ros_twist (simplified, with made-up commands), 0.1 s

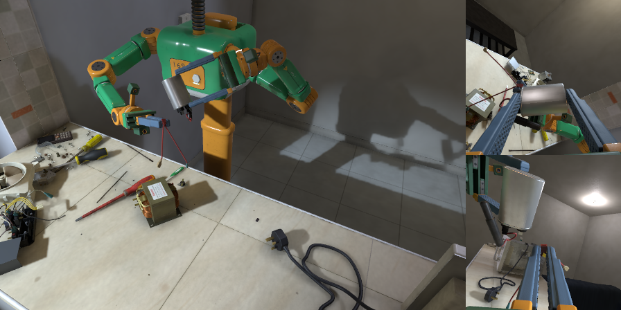R 446 135 277, 30 89 34, 90 -38 21, 9. L 383 170 354, 69 -66 -29, -18 -55 82, 70. Camera 930 549 681, -71 -32 -63, -45 89 5

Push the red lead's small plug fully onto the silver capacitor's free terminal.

right_twist: {linear: {x: -0.025, y: 0.082, z: -0.047}, angular: {x: 0.11, y: 0.37, z: 0.26}}
right_gripper: {position: 0.000}
left_twist: {linear: {x: 0.000, y: 0.000, z: 0.000}, angular: {x: 0.00, y: 0.00, z: 0.00}}
left_gripper: {position: 0.060}
